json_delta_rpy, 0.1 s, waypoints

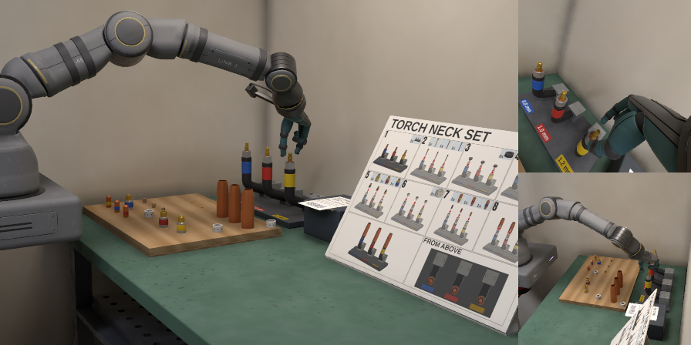R 681 4 166, -6 25 -97, 96 27 0, 21, tips 13 16 104, 13 62 105, 5 37 55. Base. Camera -169 -1265 396, 51 84 -18, 86 -52 1

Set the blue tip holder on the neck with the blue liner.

{"arm": {"position": {"x": -22.1, "y": 17.0, "z": 26.3}, "rotation": {"roll": 0.0, "pitch": 0.1, "yaw": -0.1}, "grip": 0.31, "thumb": {"thumb_x": 0.0, "thumb_y": -1.7, "thumb_z": -0.1}, "index": {"index_x": 0.1, "index_y": 2.6, "index_z": -0.1}, "middle": {"middle_x": 0.0, "middle_y": 0.0, "middle_z": 5.0}}}
